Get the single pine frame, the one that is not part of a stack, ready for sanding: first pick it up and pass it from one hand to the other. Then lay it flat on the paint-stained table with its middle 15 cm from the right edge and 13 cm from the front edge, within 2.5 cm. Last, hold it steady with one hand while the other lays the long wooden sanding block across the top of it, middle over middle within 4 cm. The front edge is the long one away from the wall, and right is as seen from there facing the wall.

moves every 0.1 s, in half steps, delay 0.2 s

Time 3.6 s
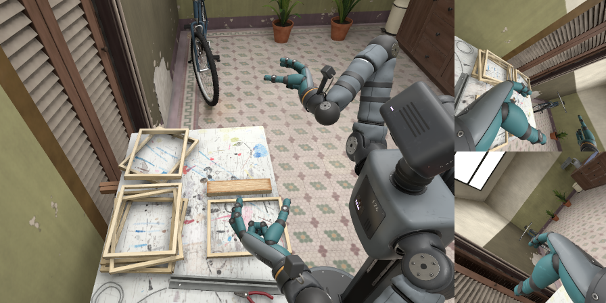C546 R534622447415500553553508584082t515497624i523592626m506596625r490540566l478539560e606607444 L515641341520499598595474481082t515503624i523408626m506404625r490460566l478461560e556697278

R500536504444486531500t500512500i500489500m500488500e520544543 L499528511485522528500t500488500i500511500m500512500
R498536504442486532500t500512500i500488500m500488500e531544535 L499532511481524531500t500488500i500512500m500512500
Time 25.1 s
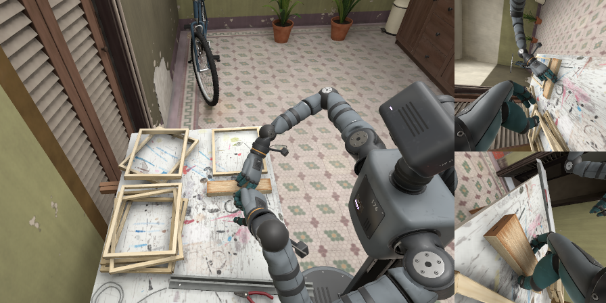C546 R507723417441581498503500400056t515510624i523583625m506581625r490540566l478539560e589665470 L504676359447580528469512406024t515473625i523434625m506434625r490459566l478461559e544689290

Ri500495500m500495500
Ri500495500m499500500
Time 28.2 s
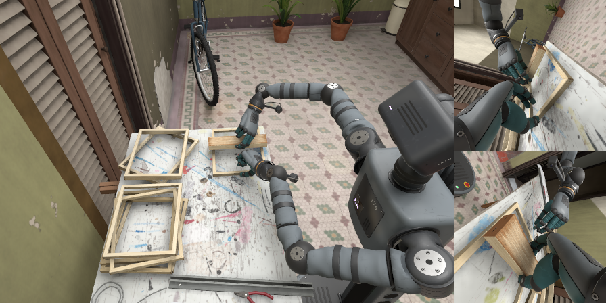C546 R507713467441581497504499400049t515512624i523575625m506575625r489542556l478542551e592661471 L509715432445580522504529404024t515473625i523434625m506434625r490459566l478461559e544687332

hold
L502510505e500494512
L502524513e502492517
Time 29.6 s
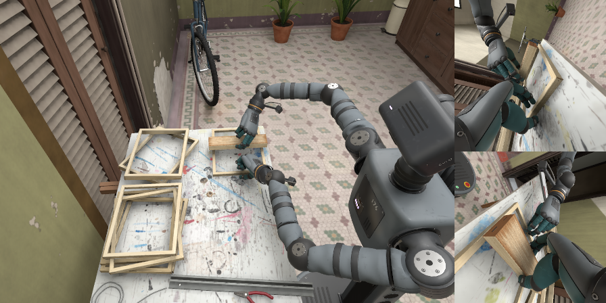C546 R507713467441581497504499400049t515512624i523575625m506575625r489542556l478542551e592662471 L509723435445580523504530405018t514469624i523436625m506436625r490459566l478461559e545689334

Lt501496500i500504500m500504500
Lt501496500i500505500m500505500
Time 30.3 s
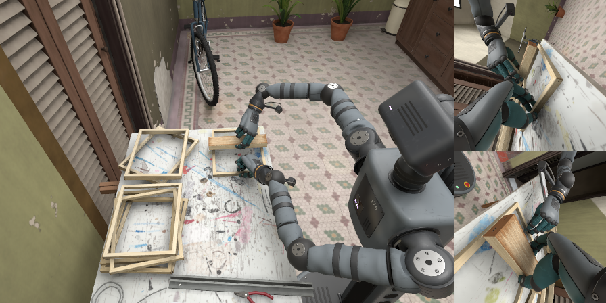C546 R507713467441581497504499400049t515512624i523575625m506575625r489542556l478542551e592661471 L509723435445580523504530405006t515462624i524441625m506442625r490459565l478461559e545689334

R504520497501500503500 Lr500500497l501499497
R502522496 Lt502487496i499507498m500506498r500500497
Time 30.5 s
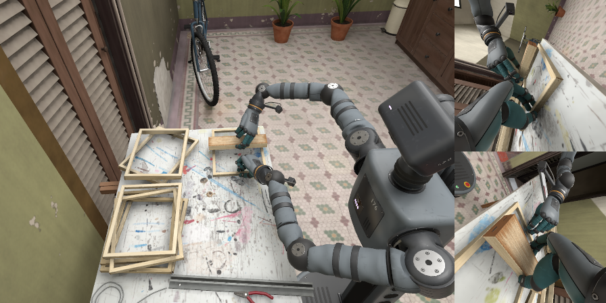C546 R507713467441581497504499400049t515512624i523575625m506575625r489542556l478542551e592662471 L509724435445580523504530405005t514462624i524441625m506442624r490459563l479461557e545689334

R504520497502500501500 Lt502487495r500500497l500500498
R501516498 Lr500500497l500500498
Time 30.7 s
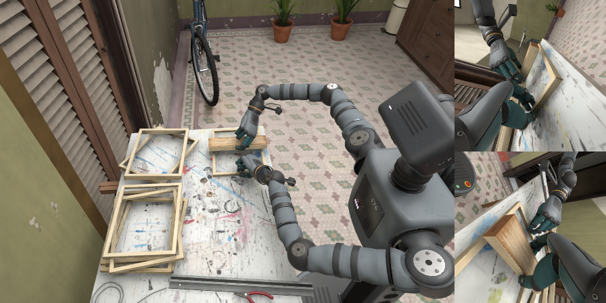C546 R507716467440580497504500400049t515512624i523575625m506575625r489542556l478542551e592662471 L509724435445580523504530405005t514462624i524441625m506442624r490459562l479460555e545689334

R501510498 Lt502486495l500500498
R504504497 Lr500499497l500499498
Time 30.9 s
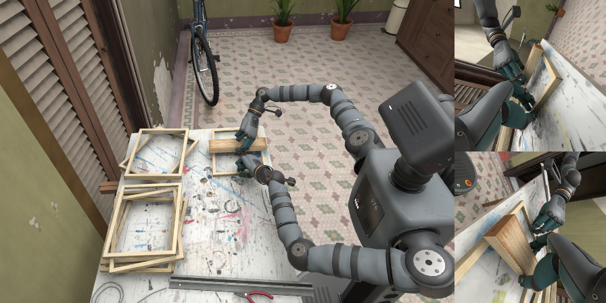C546 R507718467440580498504500400049t515512624i523575625m506575625r489542556l478542551e591663471 L509723435445580523504530405005t514462624i524441625m506442625r490459560l479460554e545689334

hold
hold
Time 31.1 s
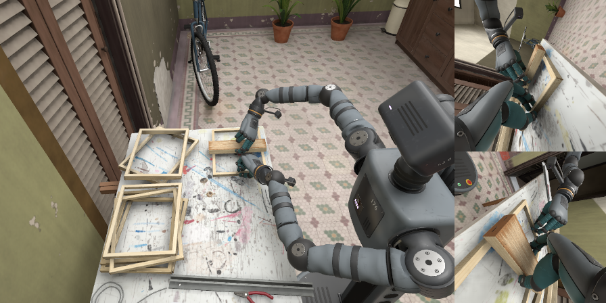C546 R507720467440580497504500400049t515512624i523575625m506575625r489542556l478542551e591663471 L509723435445580523504530405005t514462624i524441625m506442625r490459558l479460553e545689334

Lr499499499l500499499
Rt501519498i500491499m500491498
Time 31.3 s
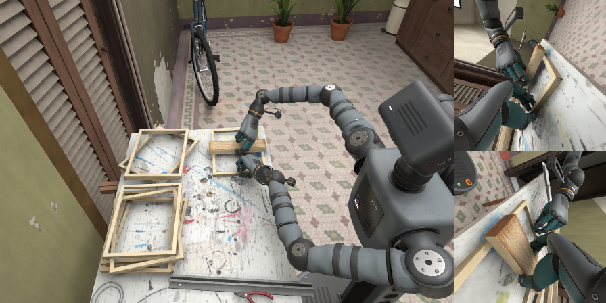C546 R507720467440580497504500400050t515511625i524575626m507576625r489542556l478542551e591663471 L509723435445580523504530405005t514462624i524441625m506442625r490458556l478458551e545689334

Rt500506500i500497500m500497500
Rt500499500i500501500m500501500
R503500499500498500500t500499500m500501500
Rt500499500i500502500m500502500
R502498496500500500500t500498500i500502500m500502500
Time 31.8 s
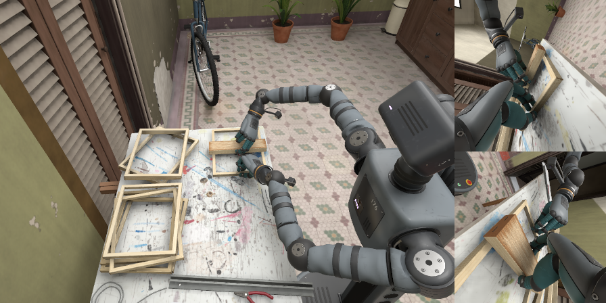C546 R507720467440580497505500400052t515510625i523577626m507577626r489542556l478542551e591663471 L509723435445580523504530405005t514462624i524441625m506442625r490458556l478458551e545689334

R502496496t500495500i500507500m500507500r500499501l500499501
R505486498t500493500i500511500m500510500r501497503
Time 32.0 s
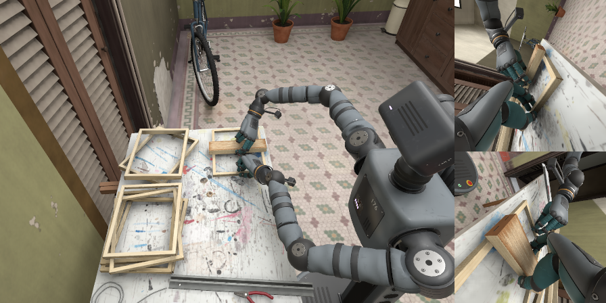C546 R507720467441580497505500400054t515509625i524578626m507578626r489542556l478542551e591663471 L509723435445580523504530405005t514462624i524441625m506442625r490458556l478458551e545689334

R508474498t500496500r500499506l501498505
R513462498502502501500t500500499r500499505l501499504
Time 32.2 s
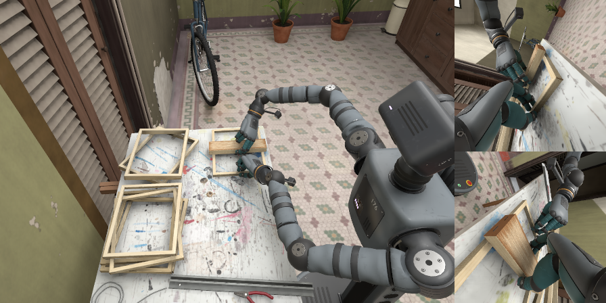C546 R508719467441580497505500400064t515505625i524584626m507584626r490541557l478541552e591663471 L509723435445580523504530405005t514462624i524441625m506443625r490458556l478458551e545689334

R517452498t500502500i500501500l501498504
R526444498500500500500r500500502l501500504
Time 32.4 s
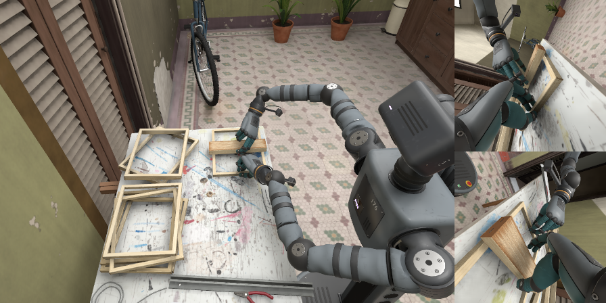C546 R509715467440580498504500400069t515504624i524588626m507588626r490540562l478539555e593661471 L509723435445580523504530405005t514462624i524441625m506443625r490458556l478458551e545689334

R535440499r500500502
R535444499r500500502l500500502
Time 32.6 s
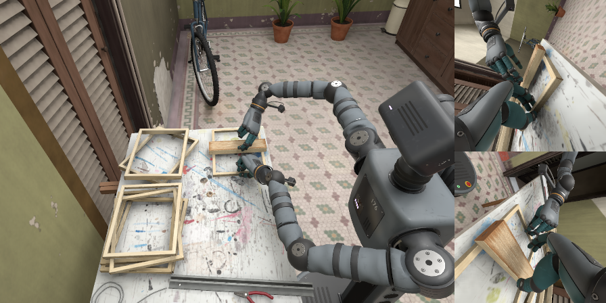C546 R511709467440580498504500400068t515505624i524589626m507588626r490540563l479539557e596658471 L509723435445580523504530405005t514462624i524441625m506443625r490458556l478458551e545689334

R531454497r500500502l500500501
R524466497r500500502
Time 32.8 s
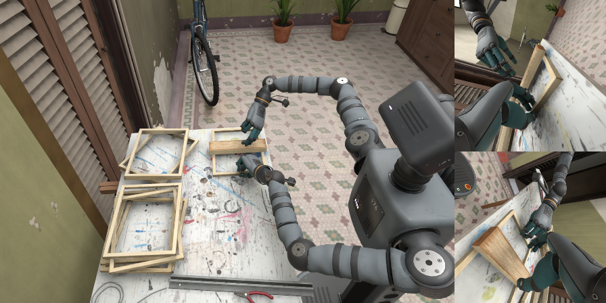C546 R515702467440580498504501400068t515505625i524589626m507588626r490540564l479539559e600655471 L509723435445580523504530405005t514462624i524441625m506442625r490458556l478458551e545689334

R517478498
R510488499
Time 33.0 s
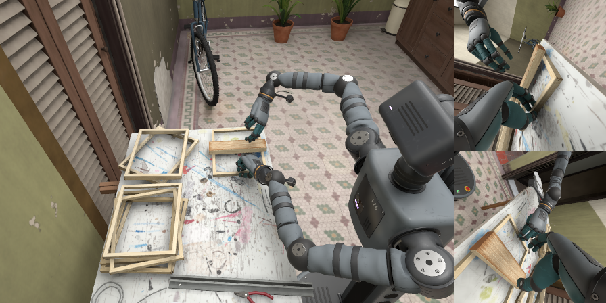C546 R518698467440580498504500400068t515505625i524589626m507588626r490540565l479539559e603653471 L509723435445580523504530405005t514462624i524441625m506442625r490458556l478458551e545689334

hold
hold
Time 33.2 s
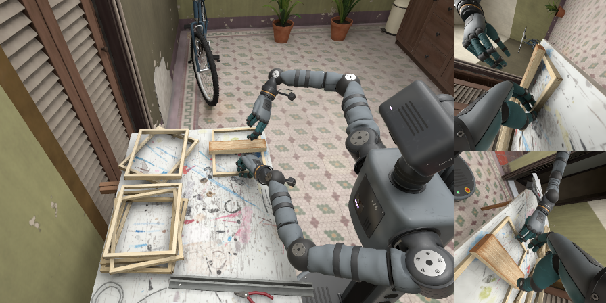C546 R519697467440580498504500400068t515505625i524589626m507588626r490540566l479539559e604652471 L509723435445580523504530405005t514462624i524441625m506442625r490458556l478458551e545689334

hold
Lt501493498i499504499m500503499
Lt500499500i500501500m500501500
Lt500501500i500499500m500499500
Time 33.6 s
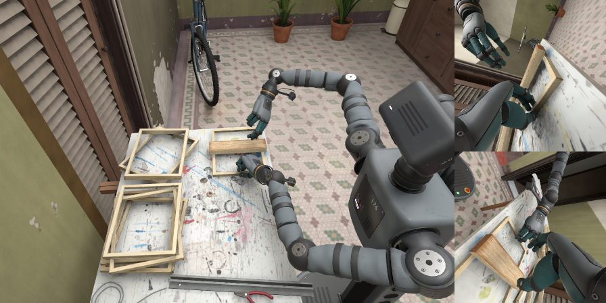C546 R519697467440580498504500400068t515505625i524589626m507588626r490540566l479539559e604652471 L509723435445580523504530405007t514463624i524440626m506442625r490458556l478458551e545689334

L502498496t500501500i500498500m500498500
L503486495t500502500i500498500m500497500
L506468489t500503500i500497500m500496500
L506450481t500508500i500494500m500494500r500500503l501502502e482472483
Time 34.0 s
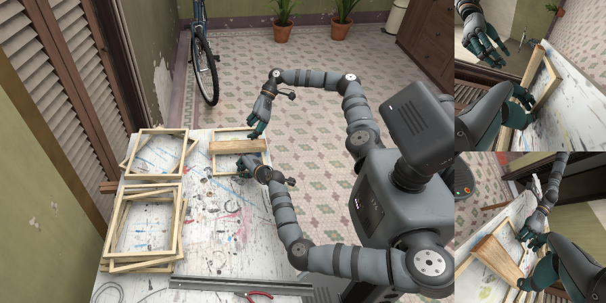C546 R519697467440580498504500400068t515505625i524589626m507588626r490540566l479539559e604652471 L509722434445580523504530405009t514464624i524438626m506441625r490458556l478458551e545688334

L504440468503502499500t501507500i500496500m500495500r500501504l500501503e472456469
L505436446508504498500t501505500r501503504l501502506e469458440
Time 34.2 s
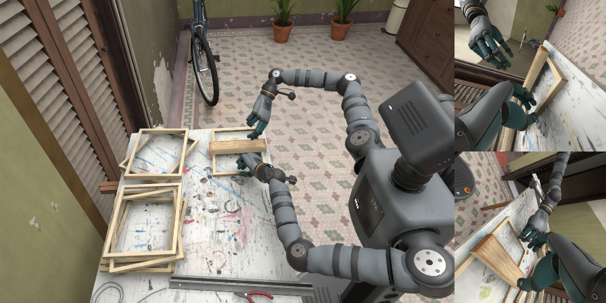C546 R519697467440580498504500400068t515505625i524589626m507588626r490540566l479539559e604652471 L509717433445580523504530405015t514467624i524436626m506438625r490458557l478459552e543686332

Re495510502 L503438427512506495500m500498500r500501505l500501504e470454418
L502444426512506495500t500501500r500500504l500500502e478458420
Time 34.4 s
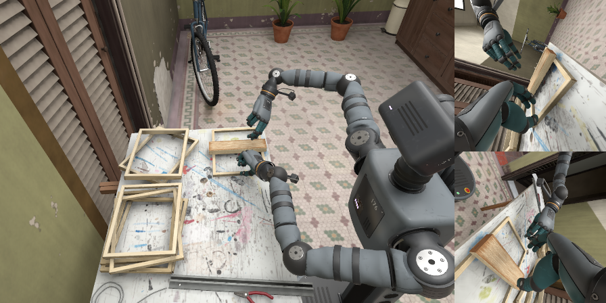C546 R519697467440580497504500400068t515505625i524589626m507588626r490540566l479539559e604652471 L510710427446580526503533406022t515471624i524434626m506435625r490459560l478460555e539681325

L501454435510504494500r500499503l500500502
L501468453507504495500r500500502l501501502
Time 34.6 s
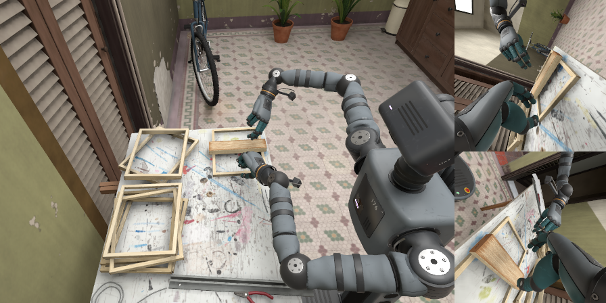C546 R519697467440580498504500400068t515505625i524589626m507588626r490540566l479539559e604653471 L510704419448579531501537407023t515472624i524434626m506434625r490460563l478460557e537676315

L501478469505504498500r500500502l501501502
hold
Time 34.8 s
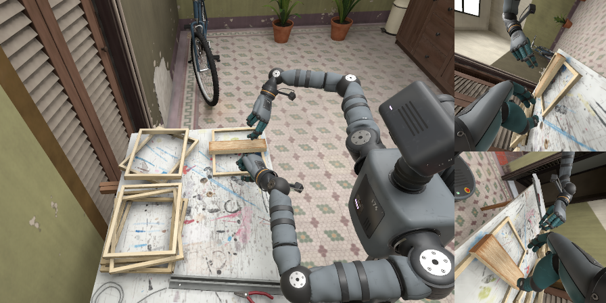C546 R519697467440580498504500400068t515505625i524589626m507588626r490540566l479539559e604653471 L510700414450579534501540408023t515472624i524434626m506434625r490460565l478461558e536675308

L503496495l500500501
hold
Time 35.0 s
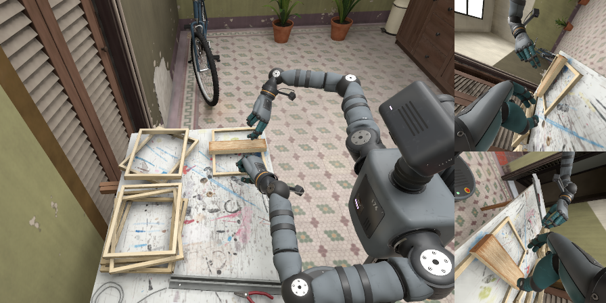C546 R519697467440580498504500400068t515505625i524589626m507588626r490540566l479539559e604653471 L510698412450579536500541409023t515472624i524434626m506434625r490460566l479461559e536674306

hold
hold
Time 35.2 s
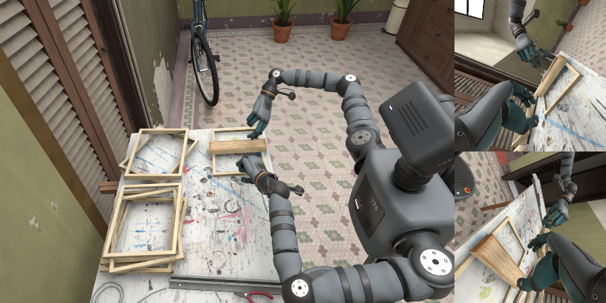C546 R519697467440580498504500400068t515505625i524589626m507588626r490540566l479539559e604653471 L510698412450579535500541409023t515472624i524434626m506434625r490460566l479461560e536674306

hold
hold
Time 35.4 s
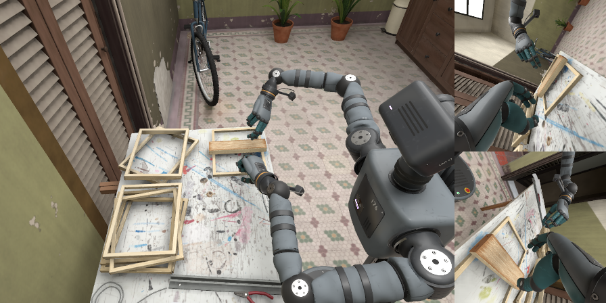C546 R519697467440580498504500400068t515505625i524589626m507588626r490540566l479539559e604653471 L510698412450579535500541409023t515472624i524434626m506434625r490460566l478461560e536674306

hold
hold
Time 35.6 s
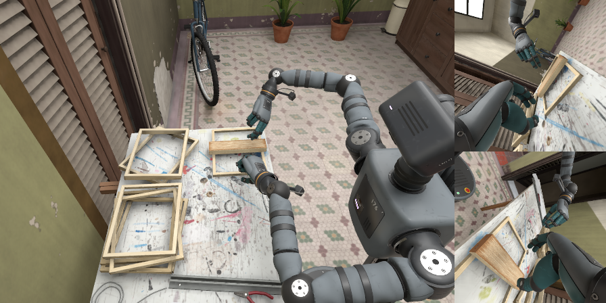C546 R519697467440580498504500400068t515505625i524589626m507588626r490540566l479539559e604653471 L510698412450579535500541409023t515472624i524434626m506434625r490460566l478461560e536674306

hold
hold
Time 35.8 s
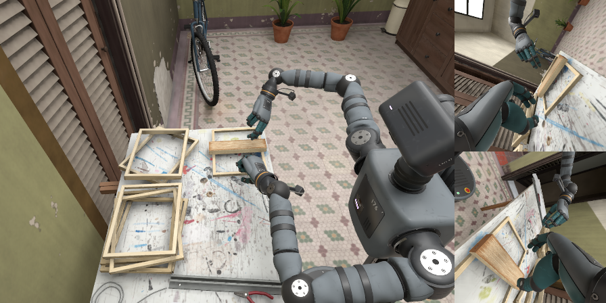C546 R519697467440580498504500400068t515505625i524589626m507588626r490540566l479539559e604653471 L510698412450579535500541409023t515472624i524434626m506434625r490460566l478461560e536674306

done
